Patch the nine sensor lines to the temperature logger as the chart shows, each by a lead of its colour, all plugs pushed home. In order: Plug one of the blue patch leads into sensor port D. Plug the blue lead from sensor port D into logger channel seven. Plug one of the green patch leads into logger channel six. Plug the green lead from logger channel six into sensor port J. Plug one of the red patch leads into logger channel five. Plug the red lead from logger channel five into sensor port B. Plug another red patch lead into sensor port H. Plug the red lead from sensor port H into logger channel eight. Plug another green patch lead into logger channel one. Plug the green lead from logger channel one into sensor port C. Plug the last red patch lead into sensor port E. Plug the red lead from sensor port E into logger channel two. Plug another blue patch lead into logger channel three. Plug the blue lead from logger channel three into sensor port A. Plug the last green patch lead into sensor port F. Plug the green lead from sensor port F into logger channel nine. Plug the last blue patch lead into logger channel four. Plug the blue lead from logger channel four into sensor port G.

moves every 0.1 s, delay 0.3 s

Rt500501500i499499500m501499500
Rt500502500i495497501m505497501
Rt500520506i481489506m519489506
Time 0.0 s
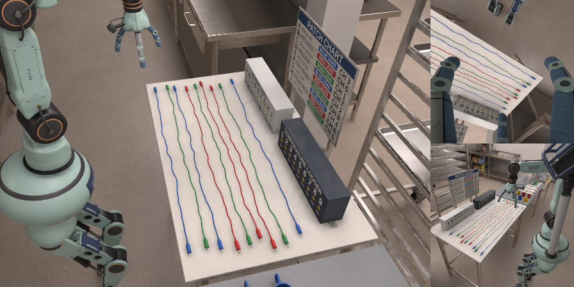C543 R438669542500600500474500597142t500418647i571541647m429541647e373604485

Rt500528507i481489505m519489505
Rt500528506i481489504m519489504
Rt500532501i481489502m519489502
Rt500535495i481489500m519489500
Rt500535492i481489499m519489499
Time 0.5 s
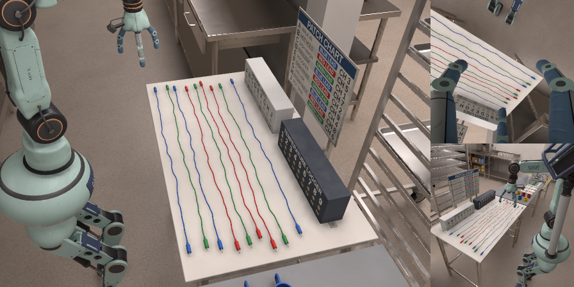C543 R438669542500600500474500597107t500440653i554531652m446531652e373604485

Rt500533487i481489497m519489497
Rt500530482i484491496m516491496
Rt500528480i488493496m512493496
Rt500524477i492496496m508496496
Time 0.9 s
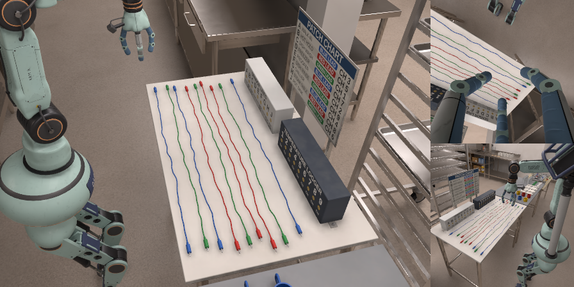C543 R438669542500600500474500597046t500481648i532519652m468519652e373604485

Rt500519480
Rt500515481i498499499m502499499
Rt500509484 B505500500
Rt500505490 B517500499
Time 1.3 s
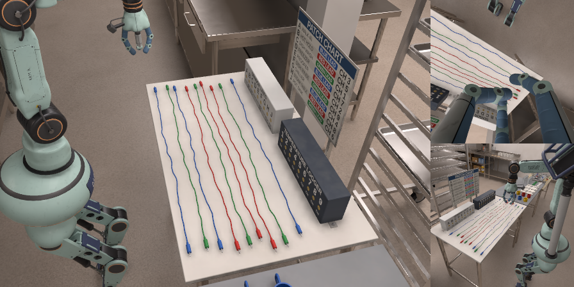C543 R438669542500600500474500597022t500516623i518510647m482510647e373604485

Rt500501494 B532500497
Rt500500496 B545500496
Rt500499496 B552500496
Rt500500496 B555500496
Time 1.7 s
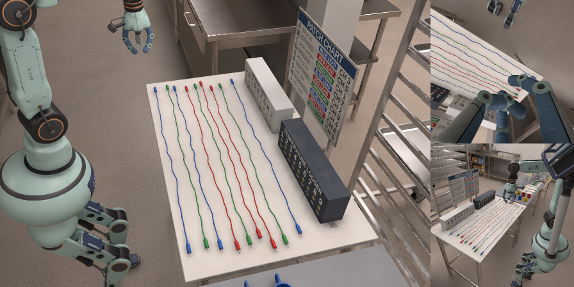C543 R442669543500600500475500597029t500528605i517510647m483510647e380605487

B550500496
B542500496
B528500498
B511500499
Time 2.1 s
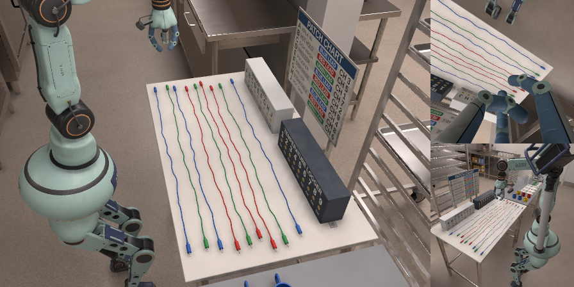C543 R466670548500600500476500597028t500528600i517510647m483510647e402604493

Rt500500501
hold
Rt500500502
Rt500500502
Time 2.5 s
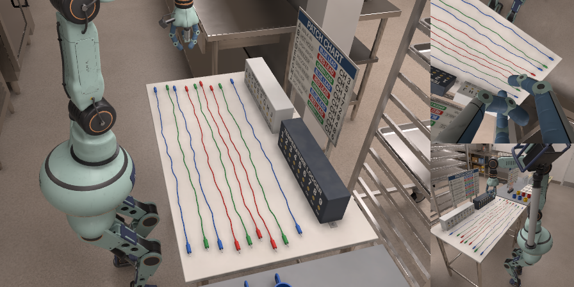C543 R477670550499600499476500597029t500528599i517510647m483510647e409605495

hold
Rt500500501
hold
hold
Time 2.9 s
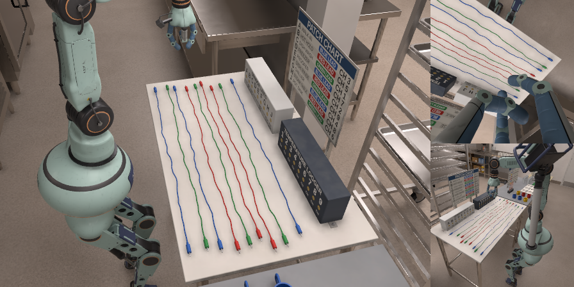C543 R476669550500600500476500597029t500528601i517510647m483510647e409604494

hold
hold
R499505500e500505500
R499514500e500514500
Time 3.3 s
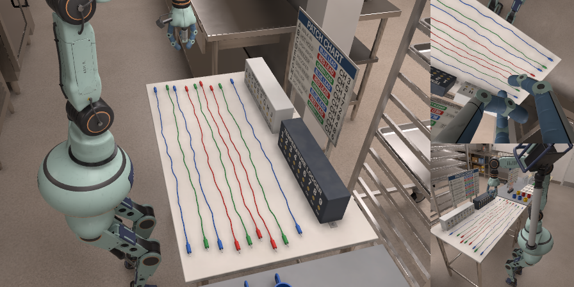C543 R476669550500600500476500597029t500528602i517510647m483510647e409604494

R499520500e501521500
R499521500e501522500
R501520500e501521500
R502514500e500519500
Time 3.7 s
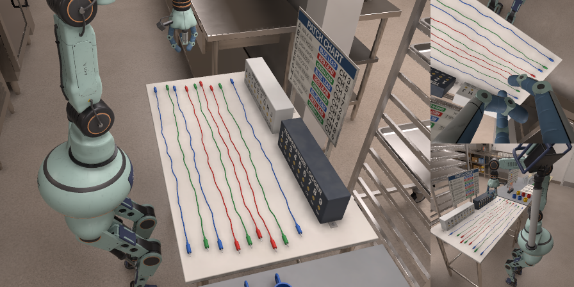C543 R476674550499600499476500597029t500528602i517510647m483510647e409610494

R501507500
hold
hold
hold
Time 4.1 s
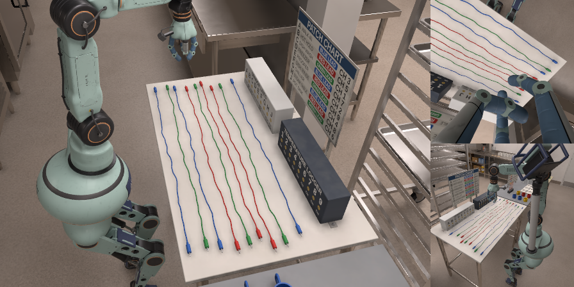C543 R476682550499600500476500597029t500528602i517510647m483510647e409617494

hold
R504506506501500500500
R509512515502501500500
R514519524503501501500
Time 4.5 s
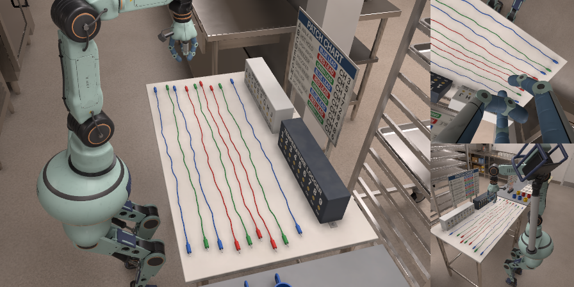C543 R476681550500600500476500597029t500528602i517510647m483510647e409617494

R518524530505501501500
R521528534506502501500
R523530536506502501500
R523530537506502500500
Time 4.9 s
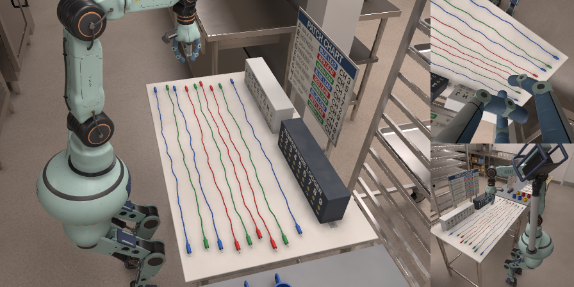C543 R480688558499600503477497597029t500528602i517510647m483510647e417618501

R523530538507502500500
R523531538507502500500
R523531537507502500500
R523531538507502501500
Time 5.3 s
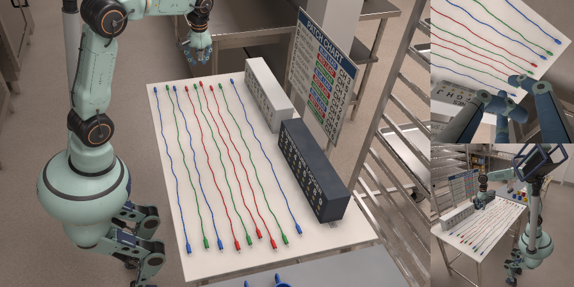C543 R490701574497599511480488597029t500528602i517510647m483510647e429623512

R523531538507502501500
R523531538507502500500
R523531538507502500500
R523530537506502500500
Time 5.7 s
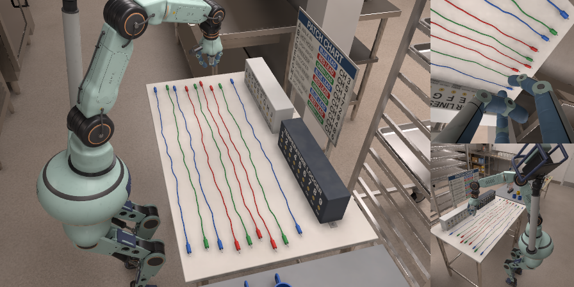C543 R500714591496598520483479596029t500528602i517510647m483510647e442632523

R524531538506502500500
R524531538507502500500
R522530537507502500500
R518530533507502500500
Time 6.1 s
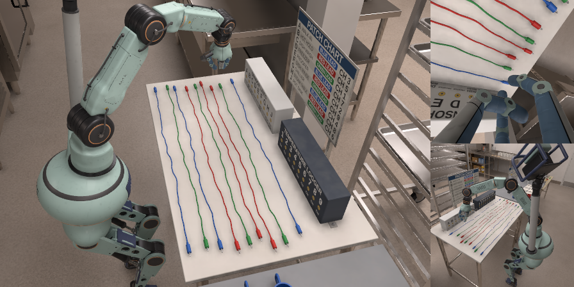C543 R510728608496596528486471595029t500528602i517510647m483510647e453645535

R514529528507502500500
R508523519506502500500
R503517511505501500500
R501509505
